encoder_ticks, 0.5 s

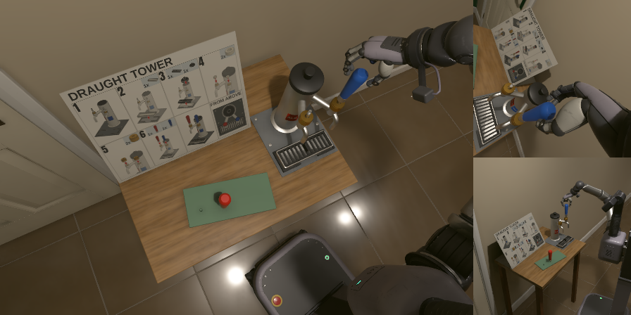R joints 148 52 69 90 -69 -82 22, 482 -188 1144, -1 0 -100, 97 25 -1, 36, tips 12 15 104, 20 64 105, 5 64 105, -9 34 55. Torso joints 647. Base. Camera 371 255 1668, 21 -24 -95, -60 -80 7
3737,2642,2828,3067,1261,1111,2297,36,12,15,104,20,64,105,5,64,105,-9,34,55,647,0,0,2048

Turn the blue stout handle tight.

3545,2567,2973,2760,1565,926,1523,37,12,14,104,20,64,105,5,64,105,-9,34,54,647,0,0,2048
